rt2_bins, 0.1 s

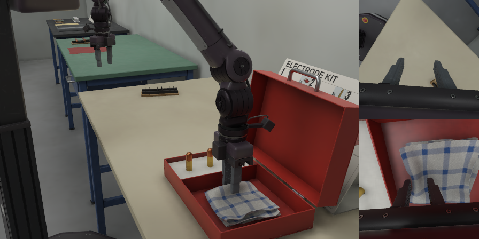R 254 -641 860, 0 0 -100, -24 -97 0, 30. L 382 337 970, 0 0 -100, 94 35 0, 55. Base. Camera -304 -1238 1333, 53 77 -35, 82 -57 -1

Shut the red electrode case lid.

0 128 128 136 129 127 127 185 128 128 128 128 128 128 128 128 128 128
